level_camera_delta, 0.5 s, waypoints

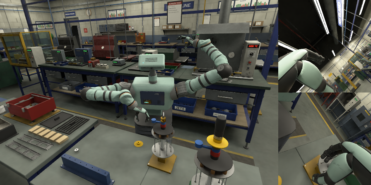R -5 575 892, 1 100 0, 99 -1 -14, 39, tips 13 14 105, 20 65 105, 6 65 105. L 336 152 1342, -69 50 52, 38 87 -33, 81, tips 13 10 103, 18 -89 104, 3 -90 105. Base. Camera 812, -2 39 92, 100 4 0

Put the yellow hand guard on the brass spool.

R468597534500457501499t500500500i500499500m500501500 L500500500500500500500t500500500i500500500 B500500500
